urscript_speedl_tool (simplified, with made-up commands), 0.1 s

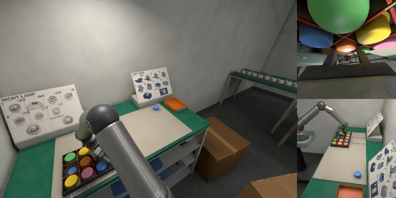R -200 655 423, 69 71 -17, 24 0 97, 56. Base. Camera 708, 0 52 86, 100 0 0

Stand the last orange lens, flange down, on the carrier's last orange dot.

speedl(in_tool([0.004, 0.001, -0.001, -0.02, 0.08, 0.01]), a=5)
rq_move(101)
set_base([0.000, 0.000, 0.00])
